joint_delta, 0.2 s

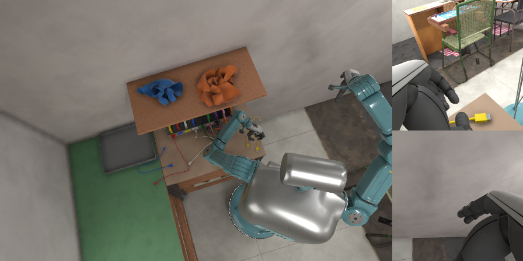R joints 136 6 -80 61 -90 102 -125, 472 -23 654, 0 0 -100, 100 0 0, 96, tips 15 -12 123, 21 106 124, 4 106 125. L joints 11 36 -14 97 80 -89 -35, 322 216 81, -47 -19 -86, -45 89 5, 8, tips 18 -30 107, 18 -63 108, 7 -43 74. Torso joints 407. Base. Camera -202 248 1653, 27 21 -94, 39 -92 -9

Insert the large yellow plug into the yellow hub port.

R500500500501501500501500 L589451413394490454383501t500500500i500500500m500500500 B500500500
